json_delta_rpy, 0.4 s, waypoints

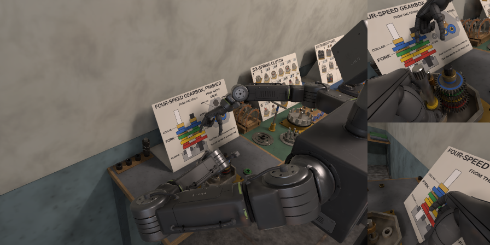R 557 -68 152, -27 33 -91, 77 63 0, 48, tips 13 -2 105, 13 81 105, 6 36 62, -9 34 55, -18 33 50. L 428 22 87, -8 -41 -91, -98 18 0, 18, tips 13 -18 104, 12 -60 106, 6 -38 53, -8 -36 47, -18 -35 43. Base. Camera -58 611 825, 62 -54 -57, -64 -77 3

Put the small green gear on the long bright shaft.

{"right": {"position": {"x": 0.1, "y": 0.0, "z": 0.0}, "grip": 0.60, "thumb": {"thumb_x": 0.5, "thumb_y": -0.4, "thumb_z": 0.0}, "index": {"index_x": 0.0, "index_y": 0.2, "index_z": 0.0}, "middle": {"middle_x": 0.0, "middle_y": 0.8, "middle_z": -0.6}, "ring": {"ring_x": 0.0, "ring_y": 0.0, "ring_z": 0.1}, "little": {"little_x": 0.2, "little_y": 0.0, "little_z": 0.0}}, "left": {"position": {"x": -0.7, "y": -2.3, "z": 72.7}, "rotation": {"roll": 1.3, "pitch": -0.3, "yaw": -2.0}, "grip": 0.35, "thumb": {"thumb_x": 0.0, "thumb_y": 6.7, "thumb_z": -0.1}, "index": {"index_x": -0.2, "index_y": -7.8, "index_z": -0.1}, "middle": {"middle_x": 0.0, "middle_y": 0.5, "middle_z": 4.4}, "ring": {"ring_x": 0.0, "ring_y": 2.0, "ring_z": 3.5}, "little": {"little_x": 0.0, "little_y": 2.0, "little_z": 2.9}}, "base": {"forward": 0.0, "left": 0.1, "turn_left": 0.0}}
